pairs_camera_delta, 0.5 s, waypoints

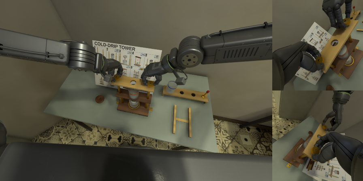R 64 -32 485, 2 51 86, -97 -21 14, 20, tips 12 23 104, 20 57 105, 5 56 104, -8 34 52, -17 33 47. L -90 -60 501, -1 53 85, -54 71 -45, 20, tips 15 -24 104, 20 -57 105, 5 -57 105, -8 -34 52, -17 -33 47. Base. Head 3 59. Camera 681, 0 -52 -85

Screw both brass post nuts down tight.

R: position x=-2 y=+0 z=+0 rotation rx=+0.0 ry=+26.9 rz=+45.8 grip=-15 thumb thumb_x=+4 thumb_y=+15 thumb_z=-4 index index_x=-2 index_y=-9 index_z=-2 middle middle_x=+0 middle_y=-6 middle_z=-2 ring ring_x=+0 ring_y=+0 ring_z=-2 little little_x=+0 little_y=+0 little_z=-3 | L: position x=-1 y=-2 z=+0 rotation rx=+0.0 ry=+28.3 rz=+45.2 grip=-14 thumb thumb_x=-2 thumb_y=-14 thumb_z=-4 index index_x=-1 index_y=+8 index_z=-2 middle middle_x=+0 middle_y=+10 middle_z=-3 ring ring_x=+0 ring_y=+0 ring_z=-3 little little_x=+0 little_y=+0 little_z=-2 | base forward=+0 left=+0 turn_left=+0.0
